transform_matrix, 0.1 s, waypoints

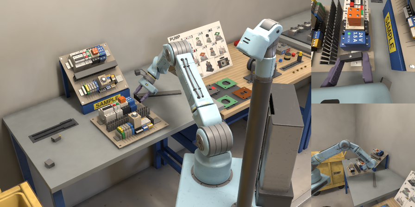R 468 -444 82, 58 54 -61, 78 -58 23, 47. Base. Camera 60 1122 1089, 16 -82 -55, -98 -18 -3
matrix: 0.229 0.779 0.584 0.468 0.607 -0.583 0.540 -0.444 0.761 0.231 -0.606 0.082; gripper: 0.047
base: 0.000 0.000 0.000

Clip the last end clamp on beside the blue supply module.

matrix: 0.352 0.729 0.587 0.478 0.407 -0.684 0.606 -0.442 0.843 0.025 -0.538 0.057; gripper: 0.038
